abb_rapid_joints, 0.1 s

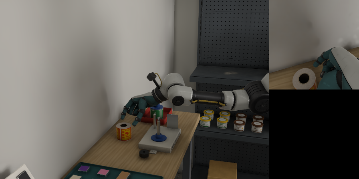R joints 27 21 72 -1 -50 80, 635 -443 70, 59 26 -76, 40 -92 0, 41, tips 15 7 125, 15 85 125, 7 43 73, -10 40 65, -21 39 59. Torso joints 418. Base. Camera 861 738 589, -20 -93 -31, -98 21 -2
MoveAbsJ [26.7,21.0,72.3,-0.8,-50.4,79.7], vmax, fine, tool0;
g_MoveTo 41.4;
Set_thumb [15.5,7.4,124.6];
Set_index [15.4,84.6,125.4];
Set_middle [6.5,43.2,73.5];
Set_ring [-9.9,40.3,65.5];
Set_little [-21.3,39.2,58.7];
Set_torso [418.3];
Set_base [0.0,0.0,0.0];

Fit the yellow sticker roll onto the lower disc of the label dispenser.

MoveAbsJ [29.3,18.7,65.7,-3.4,-46.2,79.9], vmax, fine, tool0;
g_MoveTo 34.1;
Set_thumb [15.4,11.0,124.5];
Set_index [15.4,82.1,125.4];
Set_middle [6.0,43.2,72.8];
Set_ring [-9.9,40.2,64.4];
Set_little [-21.2,39.7,58.7];
Set_base [0.2,0.0,0.0];
